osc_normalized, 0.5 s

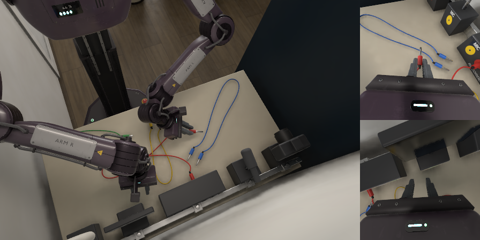R 569 -33 104, 33 -9 -94, -25 -97 0, 30. L 422 220 68, 30 64 -71, 90 -43 0, 12. Base. Camera 676 -9 975, -31 22 -92, 40 91 8

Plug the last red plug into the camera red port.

[-0.001, 0.007, 0.001, 0.000, 0.000, 0.000, 0.45, 0.144, 0.636, 0.060, -0.004, 0.005, -0.557, 1.00, 0.000, 0.000, 0.000]
